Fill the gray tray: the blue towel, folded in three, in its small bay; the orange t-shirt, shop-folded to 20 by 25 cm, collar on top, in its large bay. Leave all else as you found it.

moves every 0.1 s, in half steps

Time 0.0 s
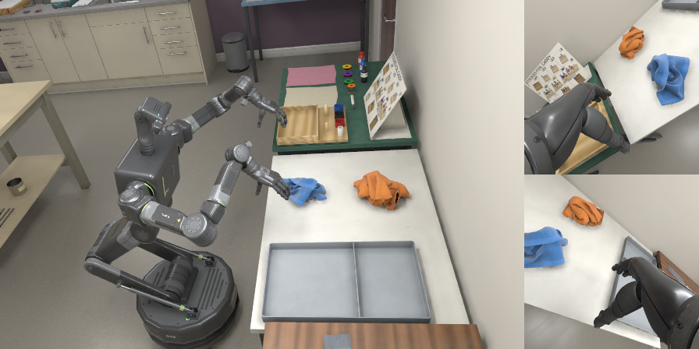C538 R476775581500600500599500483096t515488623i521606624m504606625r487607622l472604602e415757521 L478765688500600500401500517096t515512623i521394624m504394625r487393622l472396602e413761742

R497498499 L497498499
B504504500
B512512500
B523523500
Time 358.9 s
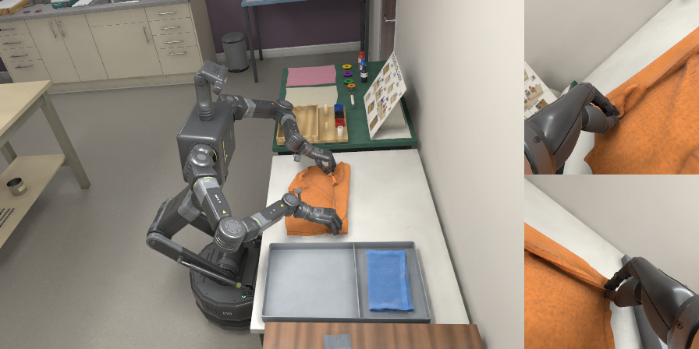C538 R534818569541591493589458484000t515539625i522551626m508551626r487547622l472549610e439765520 L538817657525597496405526517000t514462625i521450626m505450625r487453621l472451610e490779742

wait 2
L498498501
R494498502e502494499 L496498502
R493498503 L494498501
R490500502
R492500501 L494498502
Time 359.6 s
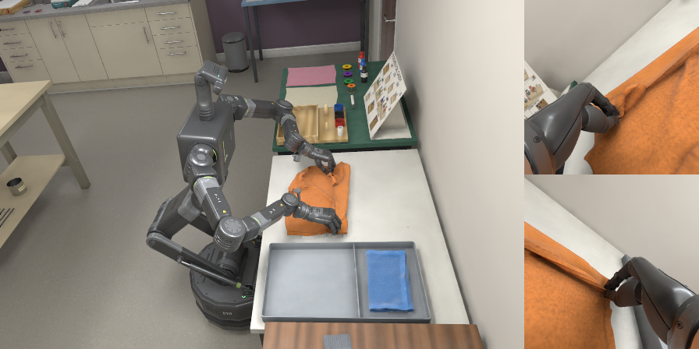C538 R533818569541591493589458484000t515539625i522551626m508551626r487547622l472549610e439764520 L538817657525597496405526517000t514462625i521450626m505450625r487453621l472451610e490779742

L494498502
R496498502
hold
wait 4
Rt504533483i498482491m497489494r500501500l500502500 Lt505468484i498518491m499506496r500498501l500498500
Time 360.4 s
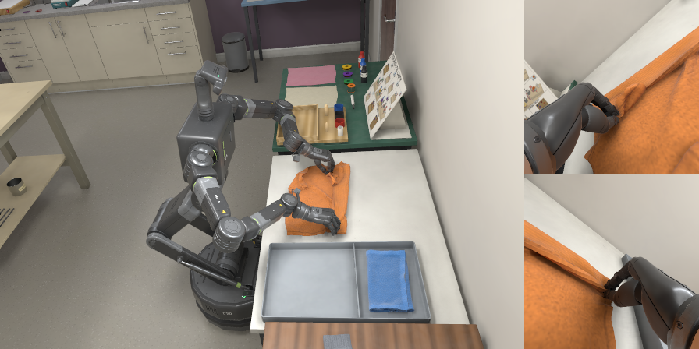C538 R533818569541591493589458484000t515539625i522551626m508551626r487547622l472549610e439764520 L537817657525597496405526517000t514462625i521450626m505450625r487453621l472451610e490779743

R496496502t502516493i499496498m497499497r500508501l499508501 L498496501t503485493i500503498m499496499r500491501l499492501
R496494502t501495499i500510500m497511499r500516501l499518500 L496496502t501506499i500487500m499488500r499479502l499482501
R496494502t501486500i500515499m498514499r500518500l500517500 L494494502t501515500i499487499m500484501r500485500l500480500
R496494502t501483501i500516499m499515500l501512499 L494494502t501519501i499483499m500483501r501492499l501486499
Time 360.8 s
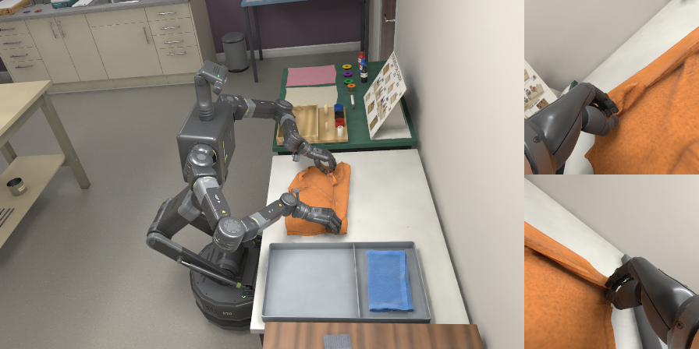C538 R532818569541591493589458484009t515536624i521559626m504560625r487562622l471564610e439764520 L537817657525597496405526517010t515465623i521440625m504439625r487436623l471435610e490779743

R494492502t500488500i500510499m500508500l501506499 L494494502t500512501i500489500m500491501r501494499
R493492503t500496500i500502500m500502500 L494492502t500504500i500495500l501498499
R492492501 L492492501
R490490502t500501500 L490490502t500499500
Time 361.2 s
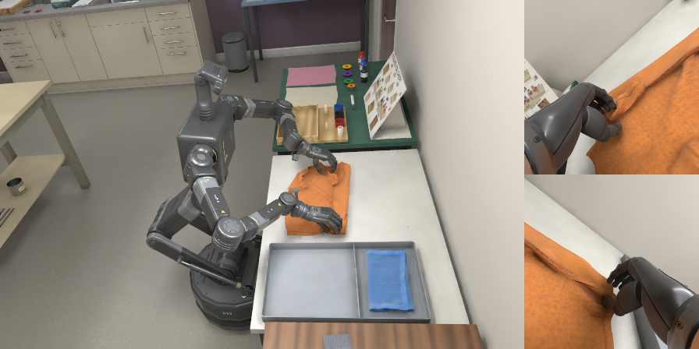C538 R531817570541591493589458484027t515525624i521568625m504567625r487567622l472570609e438763519 L536816658525597496405526517031t515476624i521430625m504430626r488431622l472429609e490779743

R490488502t500501500 L490490502
R491486504500500504500 L491486504501500502500
R491482504501500508500 L491482504502500504500e508484499
R493474505502500514500 L491474504502500510500
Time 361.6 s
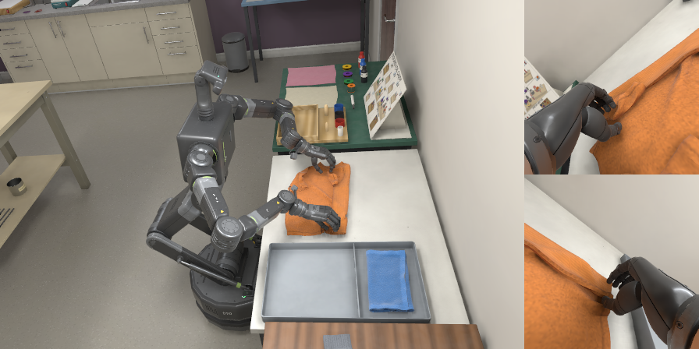C538 R530815570539592493590460484026t515526624i521567625m504567625r487567622l472570609e437762519 L534813658524597496404524517031t515476624i521430625m504430626r488430622l473429609e491778743

R492466506504500520500 L492468506502500514500
R491456508503500523500 L492460508503502516500
R488450512504498524500 L495454509504506516500
R484442518505496526500 L497446512505512517500
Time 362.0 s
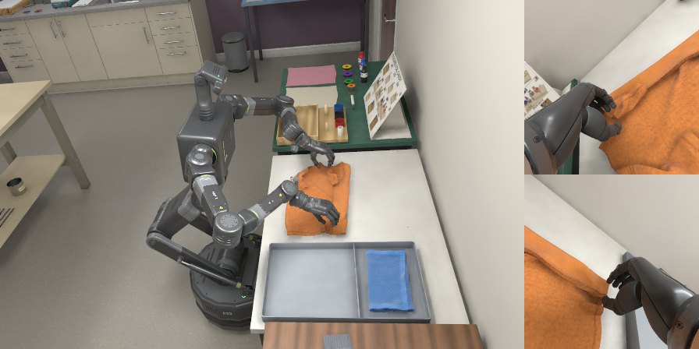C538 R528809571528596495595472483026t515526624i521567625m504567625r487567622l472570609e439756518 L533808659516599498403516518031t515476624i521430625m504430626r488430622l473429609e493773743

R481436526504492529500e520454502 L498440516505518517500
R476428536504492529500e530452509 L500432520504522516500
R475420543503492527500e533452512 L501424523504524516500
R472414551503492527500e540454518 L503416527505524517500
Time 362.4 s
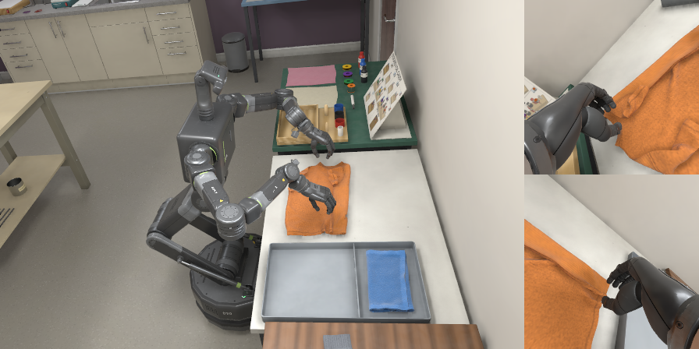C538 R523794578507600499599493488026t515526624i521567625m504567625r487567622l472570609e444747520 L532794663503600500405503532031t515476624i521430625m504430626r488430622l473429609e494764747

R472414551503492527500e541456519 L505416526504522516500
R479440537503496518500e528468514 L502444519502514510500
R489474515501498508500 L499476509502506504500
hold
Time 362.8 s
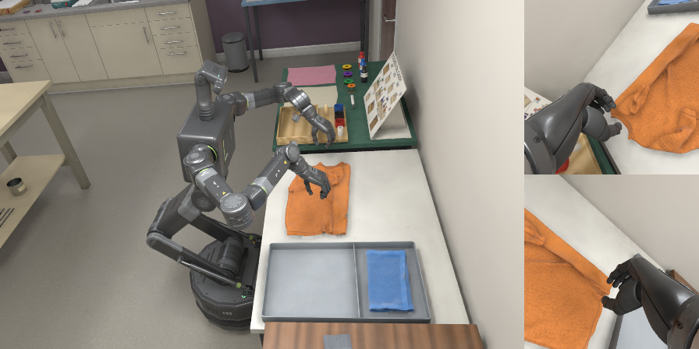C538 R518782585495600500599505491026t515526624i521567625m504567625r487567622l472570609e450741522 L533783667495600503409495542031t515476624i521430625m504430626r488430622l473429609e494757749

hold
hold
hold
B499500500
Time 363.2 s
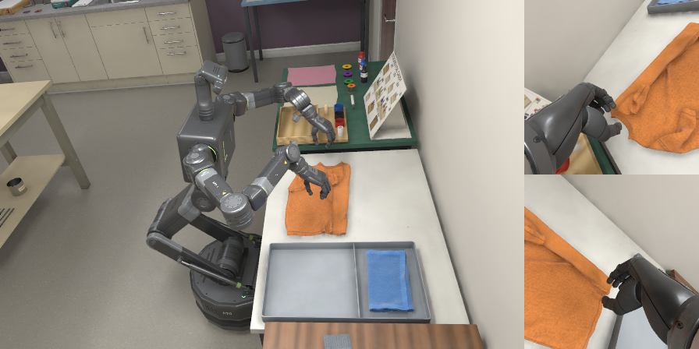C538 R518783584494600500599506492026t515526624i521567625m504567625r487567622l472570609e450741523 L533783666496600503409495542031t515476624i521430625m504430626r488430622l473429609e494757749

B490500500
B476499500
B463499500
B459499499
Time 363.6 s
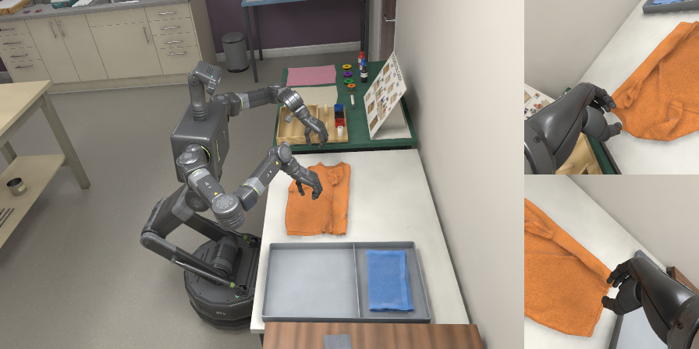C538 R508783586494600500599506491026t515526624i521567625m504567625r487567622l472570609e441741523 L522783668495600503409495542031t515476624i521430625m504430626r488430622l473429609e486757750

B466499499
B483499500
hold
L518508497
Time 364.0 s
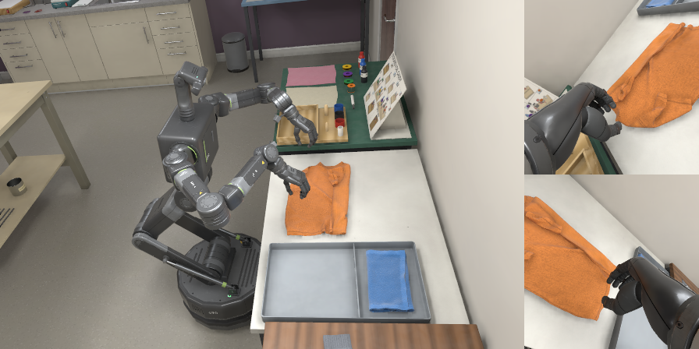C538 R500783587495600500599505492026t515526624i521567625m504567625r487567622l472570609e432741525 L515783669496600503409495542031t515476624i521430625m504430626r488430622l473429609e477757751

hold
hold
hold
hold
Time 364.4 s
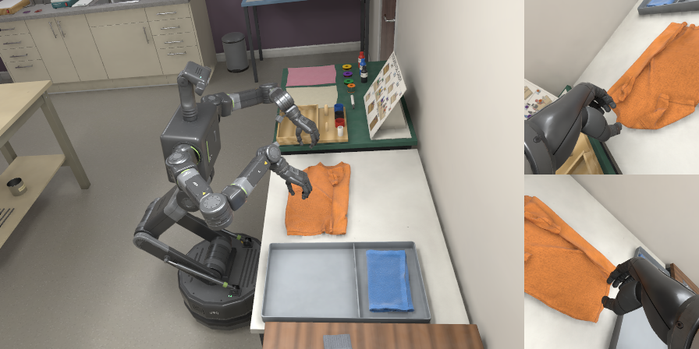C538 R501783587494600500599506491026t515526624i521567625m504567625r487567622l472570609e432741525 L515783669496600503409495542031t515476624i521430625m504430626r488430622l473429609e477757751

hold
R503500501
hold
hold
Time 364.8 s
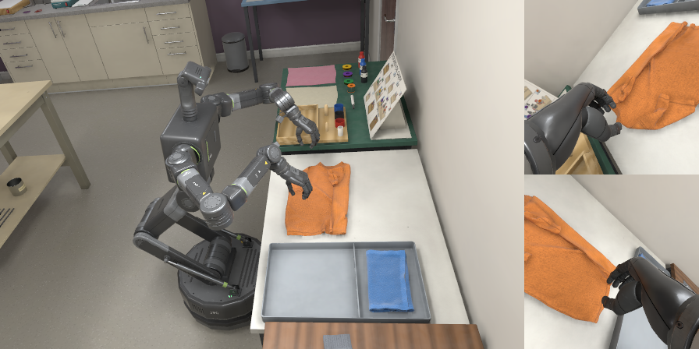C538 R501783587494600500599506491026t515526624i521567625m504567625r487567622l472570609e432741525 L516783669496600503409495542031t515476624i521430625m504430626r488430622l473429609e477757751

R483514490499502498500t500501500i500499500l500499500 L488514488t500502500i500498500m500498499r500498500l500497500
R469534478499504494500t500504500i500498500m500499500 L478534474499500498500t500508500i500492500m500492499r500492500l500492500
R455558465500506489500t499500500i500501500m500501500 L469558457498500496500m500493500
R449568457499508487500t500499500i500501500m500500501 L464570450498500494500l500495500
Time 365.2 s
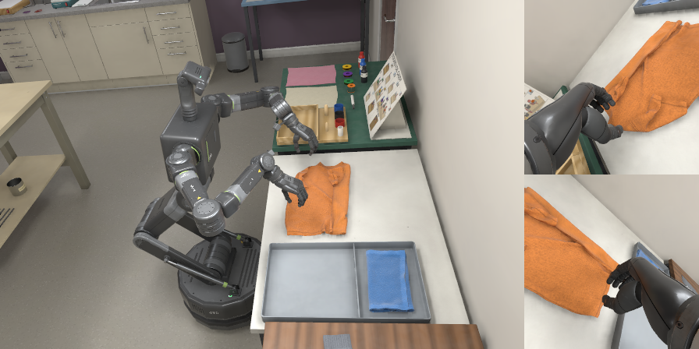C538 R495791582499600500599501488024t515528624i521567625m504567625r487567622l472569609e426744521 L512791663497600502409497542044t515482624i521423625m504424625r488423622l472421609e478761749

R450576458499508487500t500499500i500501500m500500501 L464574452496500495500
R456574469499508487500i500499500m500499500 L470574461
R471570482498506490500 L481568476497500497500
R483566492499504492500 L489564485
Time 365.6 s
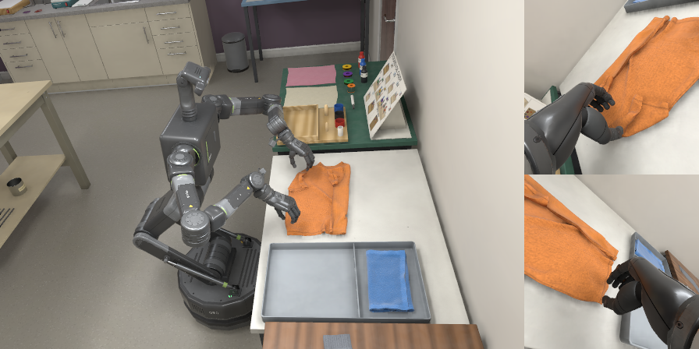C538 R488805576507600499598493484024t515527624i521567625m504566625r487567622l472569609e414751517 L507805656499600500409499542046t515484624i521422625m504423625r488422622l472420609e478770744

R490564498 L495560493499500498500e489526500
R493558499 L496554495
R496546500e503512503 L496542500
R498532501 L496528502
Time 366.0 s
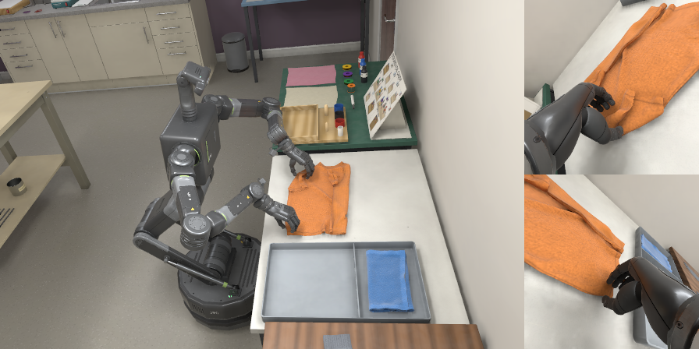C538 R487816576508600499598492483024t515527624i521566625m504566625r487567622l472569609e412755517 L506815655500600500409500542046t515484624i521422625m504423625r488422622l472420609e476775744

R500516500 L499514503
hold
hold
L498498501
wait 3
R499502503
R499506503
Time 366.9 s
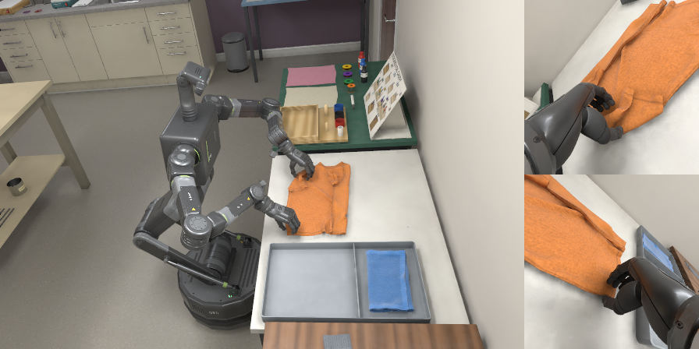C538 R488818576508600499598492483024t515527624i521566625m504566625r487567622l472569609e413755518 L506817655500600500409500542046t515484624i521422625m504423625r488422622l472420609e475776744

R498508501
R498508501
R498508501500502500500
R499508503
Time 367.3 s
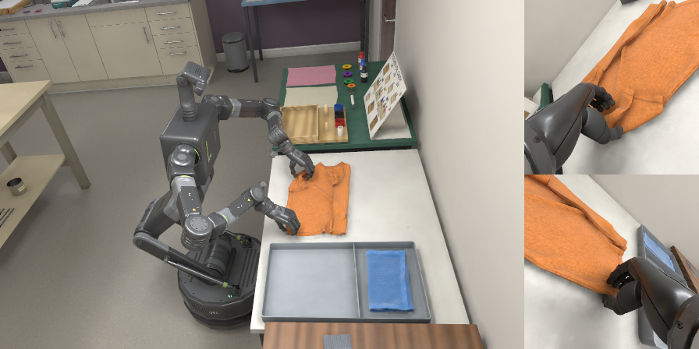C538 R488820576508600499598492483024t515527624i521566625m504566625r487567622l472569609e413756518 L506817655500600500409500542046t515484624i521422625m504423625r488422622l472420609e475776744

R500508500m500501500
hold
hold
R500506500t501504500i500496500m500495500r500494500l500495500
R498504501
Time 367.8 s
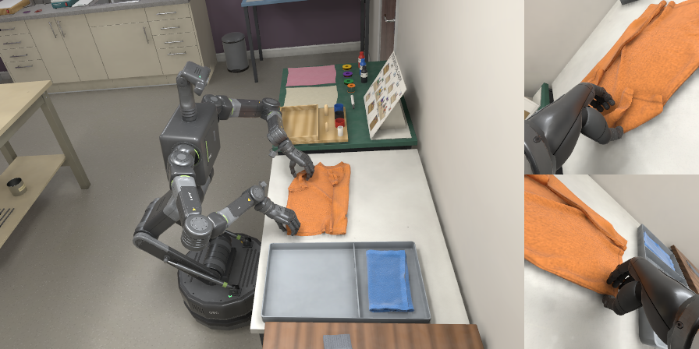C538 R488820576508600499598492483024t514527624i521566625m504567625r487567622l472569609e413756518 L506817655500600500409500542046t515484624i521422625m504423625r488422622l472420609e475776744

Ri500495500m500495500r500494500l500495500
Rt501504500i500495500m500495500r500494500l501495500
Rt501504500i500495500m500496500r500494500l500495500
Ri500495500m500496500r500494500l500495500
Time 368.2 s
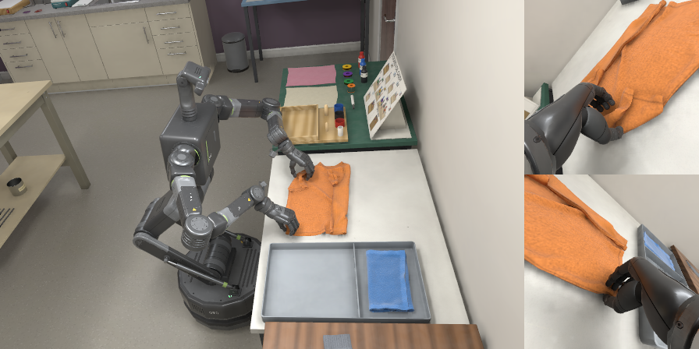C538 R488820576508600499598492483013t515531624i521560625m504559625r487558622l472561609e413756518 L506817655500600500409500542046t515484624i521422625m504423625r488422622l472420609e475776744

Rt500504500i500495500m500496500r500494499l500495500
Rt500505500i500495500m500496500r500494500l500495500
Rt500505500i500494500m500496501r500494500l500495500
Rt500505500i500494500m500496501r500495500l500495500
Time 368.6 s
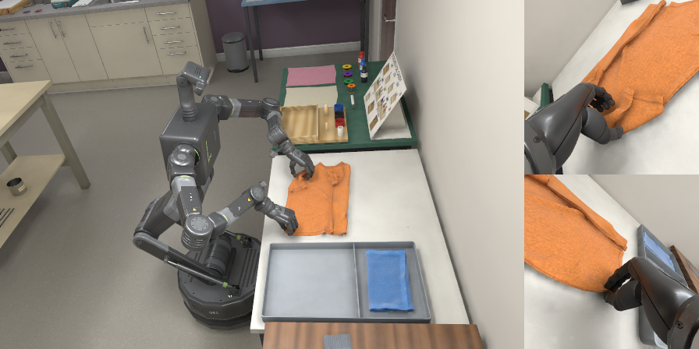C538 R488820576508600499598492483005t515535624i521555626m504554625r487551622l472556609e413756518 L506817655500600500409500542046t515484624i521422625m504423625r488422622l472420609e475776744

Rt500505500i500493499m500496501l501495500
R497504499t500506500i500494498m500495500l501496500
Rt500507500m500500499
Rt501511497i499494498m500497499
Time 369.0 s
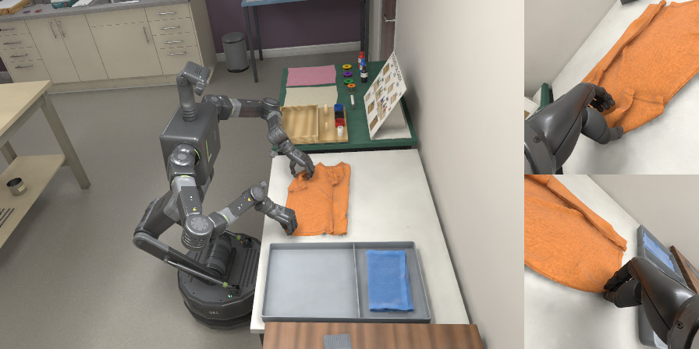C538 R488819576509600499598491483000t515536626i522550626m504551626r487547622l473550609e413756518 L506817655500600500409500542046t515484624i521422625m504423625r488422622l472420609e475776744

Rt502524490i498486494m501493497
Rt504535482i497479490m501489495
Rt505538480i497478489m501489495
hold
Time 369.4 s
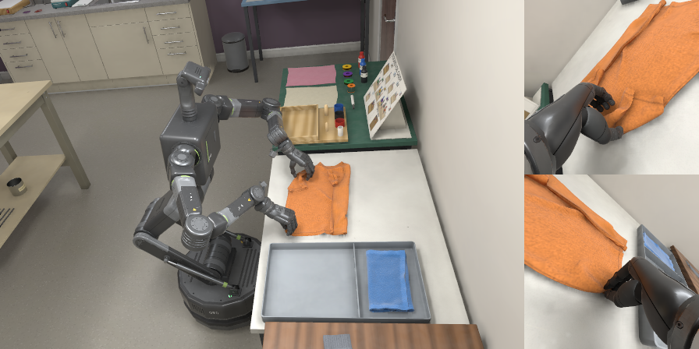C538 R488820576508600499598491483000t514539625i522550626m504550625r487547622l473549609e413756518 L506817655500600500409500542046t515484624i521422625m504423625r488422622l472420609e475776744

hold
hold
hold
hold
hold
R497506499
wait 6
Lt500495500i500504500m500505500r500505500l500506500
hold
Lt500495500i500504500m500505500r500505500l500505500
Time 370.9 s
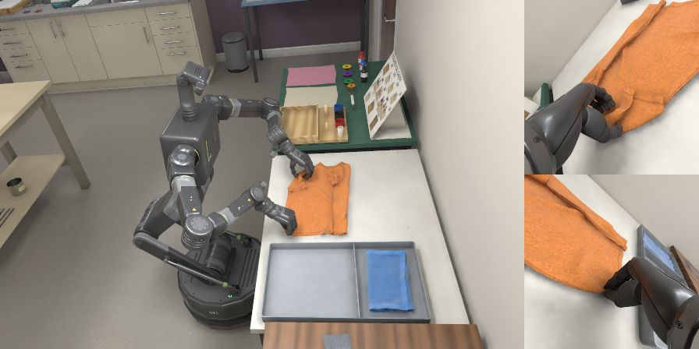C538 R488820576509600498598491483000t514539625i522550626m504550625r487547622l473549609e413756518 L506817655500600500409500542038t515480624i521426625m504428625r488427622l472426609e475776744

Lt500496500i500504500m500505500r500506500l500505500
Lt500497500i500504500m500505500r500506500l500505500
Lt500497500i500504500m500505500r500506500l500505500
Lt500496500i500504500m500505500r500506500l500505500
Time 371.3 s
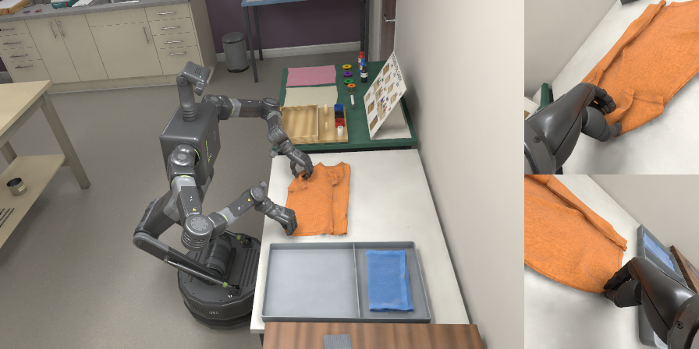C538 R488820576509600498598491483000t514539625i522550626m504550625r487547622l473549609e413756518 L506817655500600500409500542029t515476624i521431625m504433625r488434622l472431609e475776744

Li500504500m500505500r500506500l500505500
Lt500496500i500504500m500505500r500506500l500505500
Lt499496500i500504500m500505500r500506500l500505500
Lt499496500i500504500m500505500r500506500l500505500
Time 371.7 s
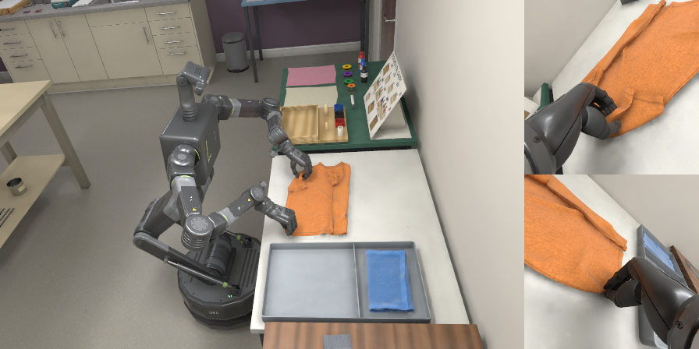C538 R488820576509600498598491483000t514539625i522550626m504550625r487547622l473549609e413756518 L506817655500600500409500542019t515471624i521436625m504440625r488441622l472438609e475776744

Lt500496500i500504500m500505500r500506500l500505500
Lt500496500i500504500m500505500r500506500l500505500
Lt500495500i500504500m500505500r500506500l500505500
Lt500495500i500504500m500505500r500506499l501505500
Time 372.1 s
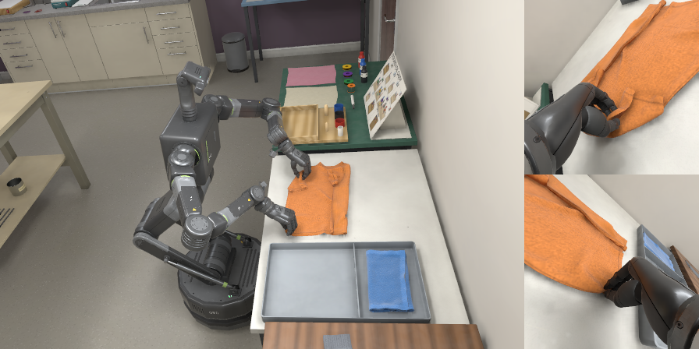C538 R488820576509600498598491483000t514539625i522550626m504550625r487547622l473549609e413756518 L506817655500600500409500542008t515466624i521441625m504446626r488449622l472444609e475776744

Lt500495500i500504500m500506500r500505499l501505500
Lt500495500i500504500m500506500l500505500
Lt500495500i500504500m500505499l500505500
Lt500495500i500505500
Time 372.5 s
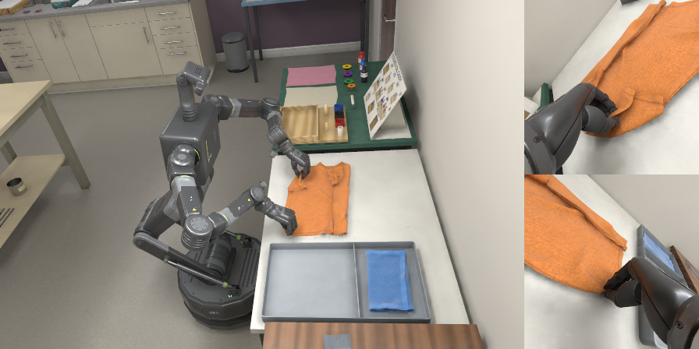C538 R488820576509600498598491483000t514539625i522550626m504550625r487547622l473549609e413756518 L506817655500600500409500542000t515462625i521445625m504451626r488453621l472450609e475776744

Lt500493500i500505500m500503499
Lt500492499i500506499
Lt500497499i500507499
Lt500489496m501505497
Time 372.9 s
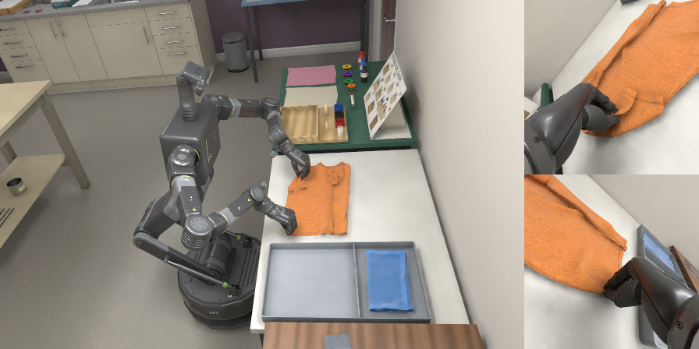C538 R488820576509600498598491483000t514539625i522550626m504550625r487547622l473549609e413756518 L506817655500600500409500542000t515462626i522448626m504451627r488453621l472451609e475776744

Lt502475490i498513495m501508496
Lt504463482i498518491m501511494
Lt504461479i498520490m501512493
hold
hold
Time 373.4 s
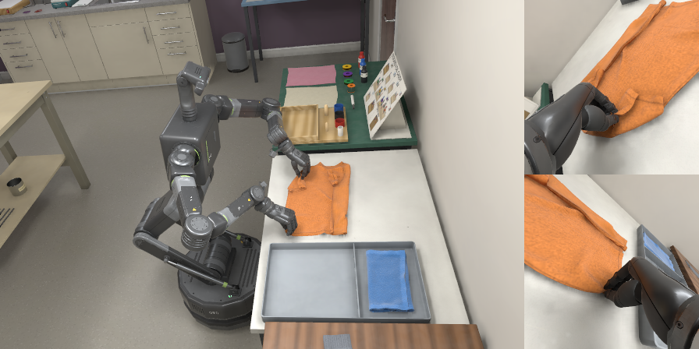C538 R488820576509600498598491483000t514539625i522550626m504550625r487547622l473549609e413756518 L506817655500600500409500542000t515459625i520447626m504451626r488453621l472451609e475776744

hold
Lt504463480
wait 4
L499498498
hold
hold
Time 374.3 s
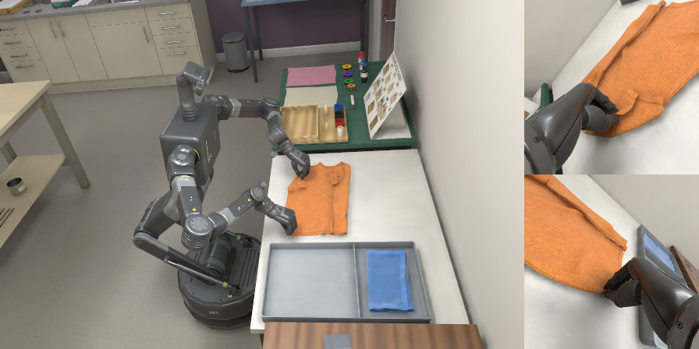C538 R488820576509600498598491483000t514539625i522550626m504550625r487547622l473549609e413756518 L506817654500600500409500542000t515459625i521447626m504451626r488453621l472451609e475776744

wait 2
R492502501501500502500 L497492503500498500500
R486500502500500504500 L494484507500496500500
R484494503501500508500 L495472513500492500500
R486486502502500510500 L496464515500490500500
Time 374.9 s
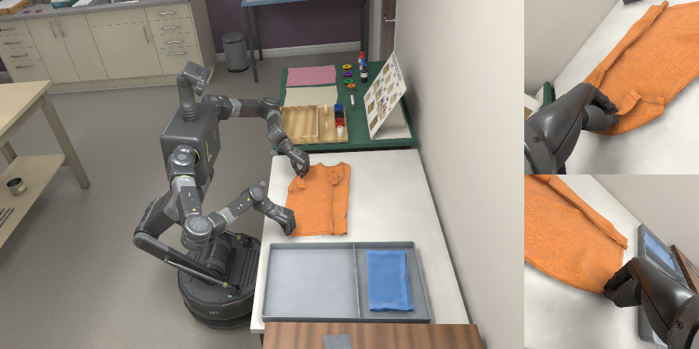C538 R486819576506600499598494483000t514540625i522550626m504550625r487547622l473549609e413756518 L506814655500600500408500540000t515459625i521447626m504451626r488453621l472451609e475775744

R498474501503500512500 L499460518501488502500
R510466498503500516500 L502460519502488504500
R521464498503500518500 L504462520503488507500
R527468497503500518500 L508464518503486507500
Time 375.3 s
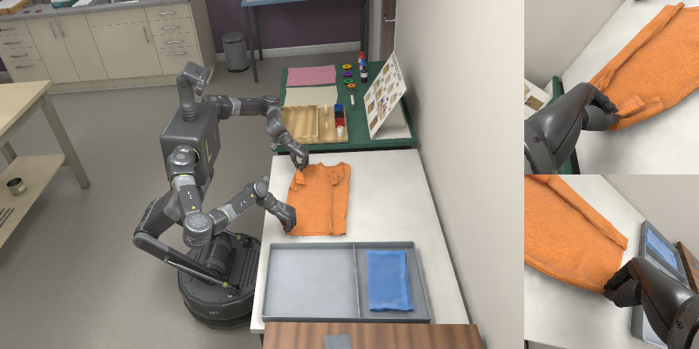C538 R487814575496600501598504483000t514540625i522550626m504549625r487547622l473549609e415753518 L506807659497600501405497532000t515459625i521447626m504451626r488453621l472451609e477772745

R531476496503500516500 L517466514502486510500
R534480494503500516500 L524470511502486510500
R531484496502500514500 L527476508503488507500
R525488498502500510500 L522484506502490506500
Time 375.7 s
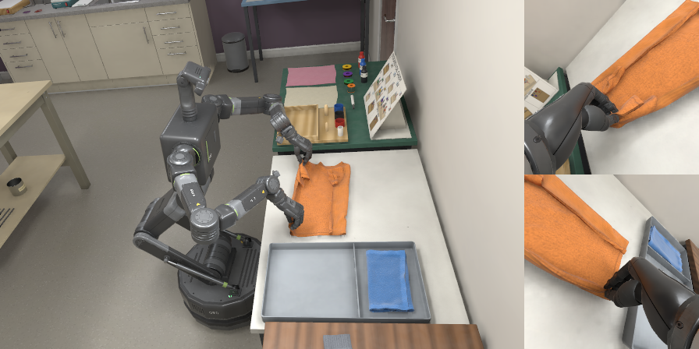C538 R493810574484599503597516483000t514540624i522550626m504549625r487547622l473549609e422751520 L510801661491600502403491523000t515459625i521447626m504451626r488453621l472451609e479769743

L512490503
R504496500 L503494503
hold
L498498501
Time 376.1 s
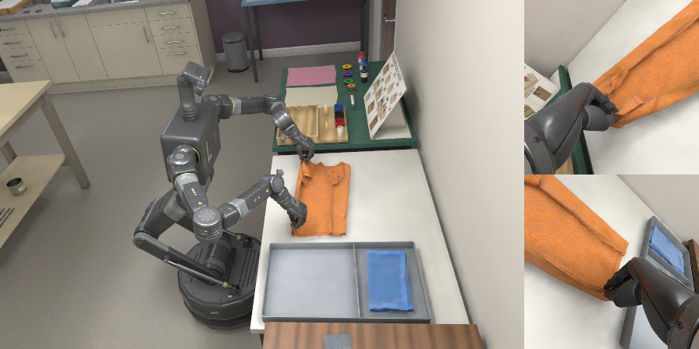C538 R495809574483598503597518483000t514540624i522550626m504549625r487547622l473549609e423751521 L512800662490599502403489521000t515459625i521447626m504451626r488453621l472451609e480768742

R498500501
hold
hold
L499500503
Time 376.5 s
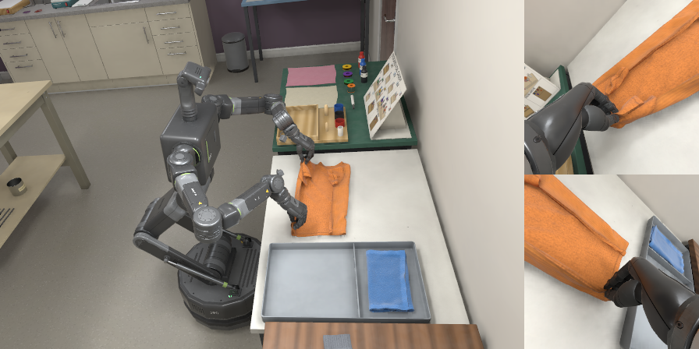C538 R495810574483598503597518483000t514540624i522550626m504549625r487547622l473549609e423751521 L512800661490599502403489521000t515459625i521447626m504451626r488453621l472451609e480768742

R497500499 Le502494504
hold
R498498501
hold
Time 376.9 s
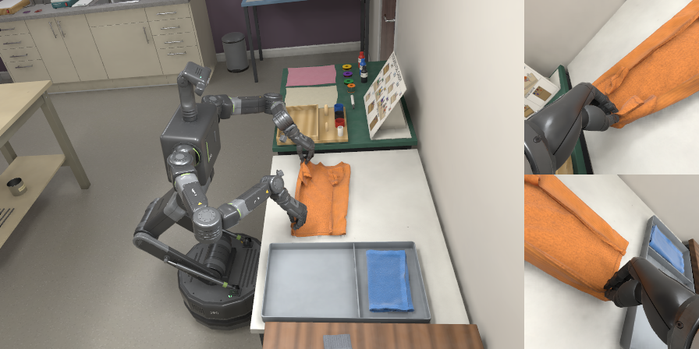C538 R495810574483598503597518483000t514540624i522550626m504549625r487547622l473549609e423751521 L512800662490599502403489521000t515459625i521447626m504451626r488453621l472451609e480767742

hold
hold
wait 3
R504498500499500503500 L507498501501498502500
R510500498501500506500 L519500498502496504500
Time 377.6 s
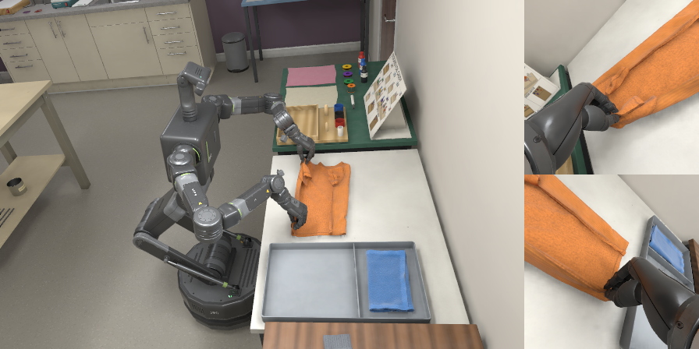C538 R496810574482598503597519483000t514540624i522550626m504549625r487547622l473549609e424751521 L513800662489599502403489520000t515459625i521447626m504451626r488453621l472451609e480767742

R518502497501500508500e522494510 L532504497501492506500
R522504495502500510500 L540508496501490506500
R524504496502500510500 L543510495501488508500
R524504496502500510500 L541514495501488508500
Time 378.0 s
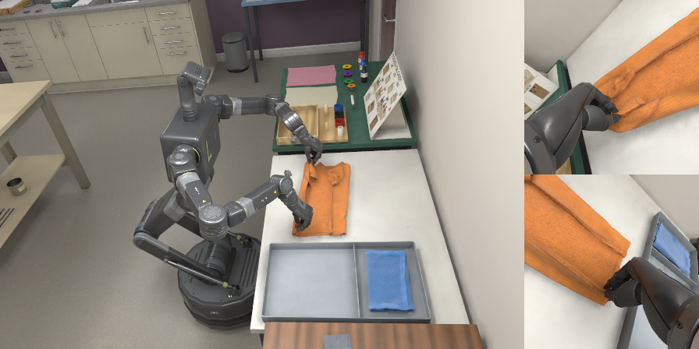C538 R499811573476597504595525483000t514540624i522550626m504549625r487547622l473549609e428750523 L520802661484599502402484514000t515459625i521447626m504451626r488453621l472451609e482767738

R523506497502500510500 L539520494501488508500
R521510498502500510500 L537524495501488508500
R519514498500500511500 L535528496499490509500
R519514498500500511500 L533530497499490507500
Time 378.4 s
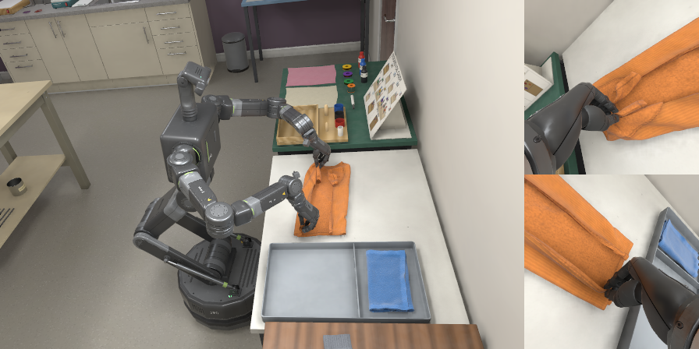C538 R504814572467594506593533484000t514540624i522550626m504549625r487547622l473549609e433751526 L528807659477597501403477506000t515459625i521447626m504451626r488453621l472451609e484768733

R516516497501500508500 L530534498501490506500
R514518498501500506500 L524534496501492506500
R508516499500500504500 L518528497500494504500
R504512500500500504500 L513520499499496503500
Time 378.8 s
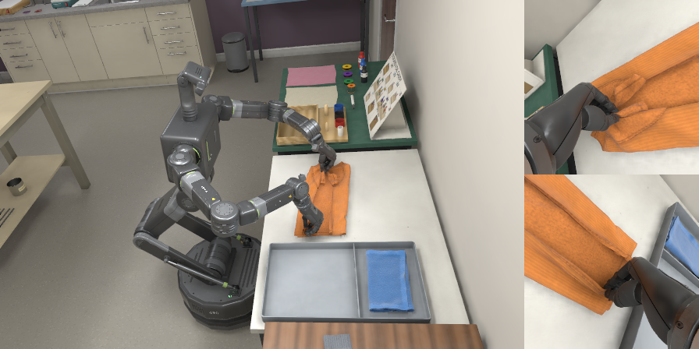C538 R507817572463593506591537484000t514540624i522550626m504549625r487547622l473549609e437753528 L533814658473596500404473501000t515459625i521447626m504451626r488453621l472451609e484770728

R502506499 L507512501
hold
R499498503
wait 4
R498496501 L498496501
hold
hold
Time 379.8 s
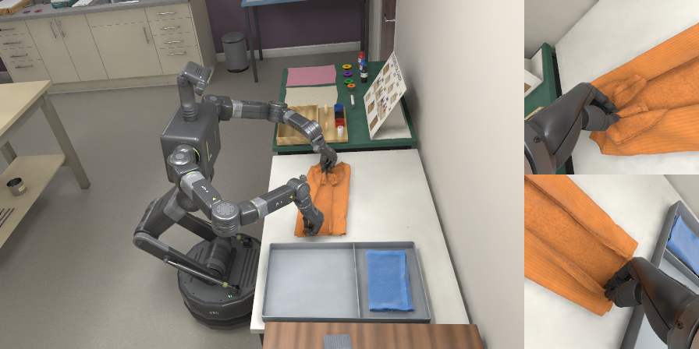C538 R507818572462592506591538484000t514540624i522550626m504549625r487547622l473549609e437753529 L534815658473596500404473500000t515459625i521447626m504451626r488453621l472451609e484771728

R503496501
R507496501
R513496501 L500498500
R515496500 L502500499
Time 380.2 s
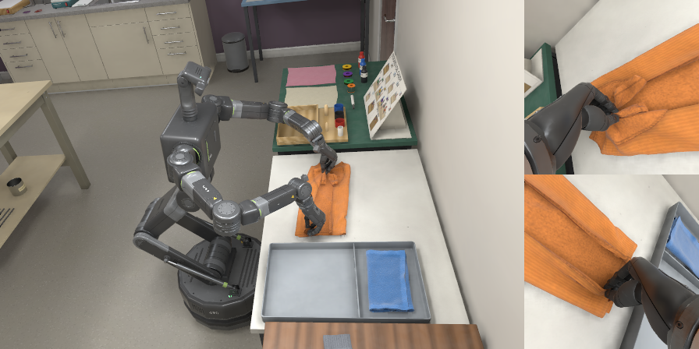C538 R509818572462592506591538484000t514540624i522550626m504549625r487547622l473549609e438753529 L534815658473596500404473500000t515459625i521447626m504451626r488453621l472451609e484771728

R517496499
R516496497 L501500502
R513496499
R509498501 L500498500
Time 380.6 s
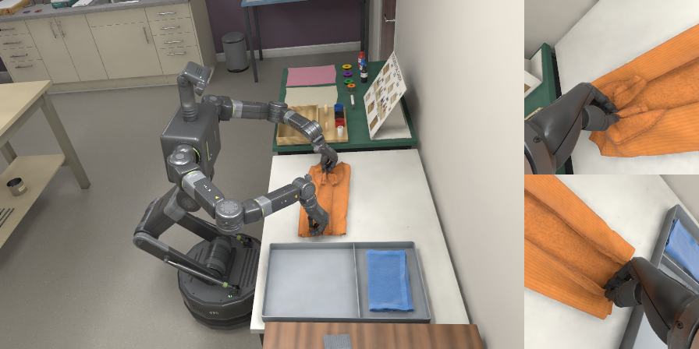C538 R512817571462592506591538484000t514540624i522550626m504550625r487547622l473549609e440753531 L534815658473596500404473500000t515459625i521447626m504451626r488453621l472451609e484771727

R504498500
hold
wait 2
Rt505531484i497481491m501492495r500502500l499501500 Lt504467483i499518491m501509494r500498501l499498500
R500496500t503514493i499497498m500503498r500508501l498508501 L501496502t502486493i500505497m500498498r499491501l499493501
